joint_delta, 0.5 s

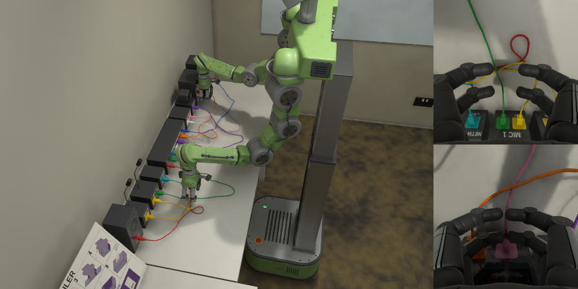R joints 18 21 20 55 137 121 29, 547 -354 888, -5 0 -100, -1 100 0, 2, tips 19 -11 130, 18 7 128, -18 10 129, -18 -10 129. L joints 27 -8 33 85 124 143 8, 421 372 928, 0 0 -100, -2 100 0, 30, tips 18 23 131, 18 -23 131, -18 -23 131, -18 23 130. Torso joints 824. Base. Camera 17 1361 2249, 20 -69 -70, -97 -24 -4

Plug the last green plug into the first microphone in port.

R531299659658394670357528t500488501i500516502m500514501r500487501 L500500500500500500500501t500500500i500500500m500500500r500500500 B500500500
